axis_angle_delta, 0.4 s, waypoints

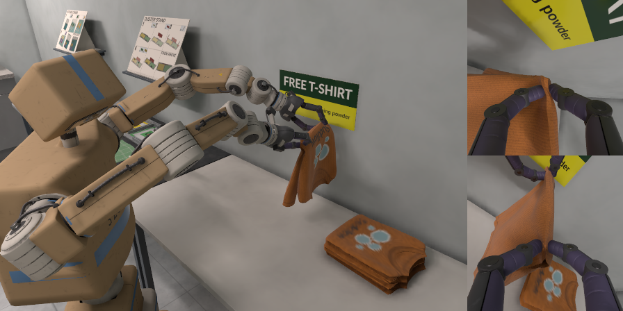R 625 115 1135, 75 48 -47, 66 -54 52, 3, tips 0 -10 144, 0 9 144. L 729 246 1137, 85 -17 -49, 42 -34 84, 1, tips 0 10 145, 0 -7 143. Base. Camera 341 -827 1579, 8 90 -44, 99 -11 -5

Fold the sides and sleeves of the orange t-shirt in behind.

right position: 0.0 0.0 0.0; rotation: -0.16 -0.67 0.73 0.1; gripper: 0.0; thumb: 0.0 2.4 -1.4; index: 0.0 -3.3 -2.1
left position: 0.0 0.0 0.0; rotation: -0.08 -0.57 0.82 0.1; gripper: 0.0; thumb: 0.0 -2.4 -1.4; index: 0.0 3.1 -2.1
base: 6.0 -1.5 -7.1
